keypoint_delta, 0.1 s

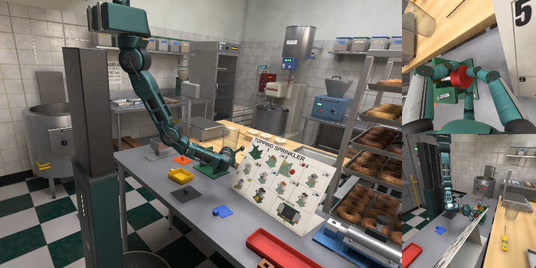R 191 541 1117, 26 67 70, -4 73 -68, 27, tips 0 -31 152, 2 1 150, -27 16 151. Base. Camera 634, 2 32 95, 100 -6 0

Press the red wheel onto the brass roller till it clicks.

R503500499495508494495487516t500524489i486489489m524479486 B500500500
